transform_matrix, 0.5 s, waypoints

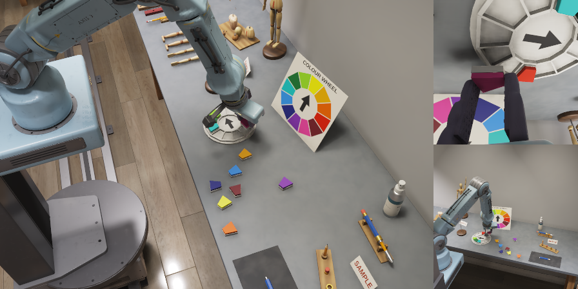R 555 -125 706, 23 13 -97, -49 87 0, 29. Camera 271 -939 1576, 16 64 -75, 95 -32 -7
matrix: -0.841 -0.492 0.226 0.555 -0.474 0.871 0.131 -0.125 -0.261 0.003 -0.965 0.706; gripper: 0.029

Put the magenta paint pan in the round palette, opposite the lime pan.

matrix: -0.801 -0.559 0.215 0.550 -0.539 0.829 0.148 -0.119 -0.261 0.003 -0.965 0.697; gripper: 0.025
